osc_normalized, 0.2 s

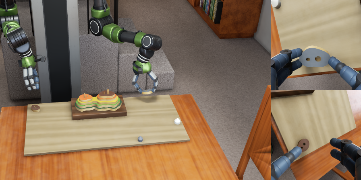R 410 -111 136, 51 15 -84, 85 -25 47, 53, tips 0 -35 146, 12 34 147, -12 34 147. L 418 413 84, 32 19 -93, -32 -90 -29, 46, tips 0 31 145, 12 -33 146, -12 -32 146. Camera 1977 28 1096, -83 17 -54, 18 98 4

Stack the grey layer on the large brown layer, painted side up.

[-0.008, -0.021, -0.093, 0.172, 0.189, -0.441, 0.17, 0.000, 0.000, 0.000, 0.000, 0.000, 0.000, 0.000, 0.000, 0.000, 0.023, -0.137, 0.069, 0.223, -0.021, -0.459, 0.51, 0.000, 0.000, 0.000, 0.000, 0.000, 0.000, 0.000, 0.000, 0.000]
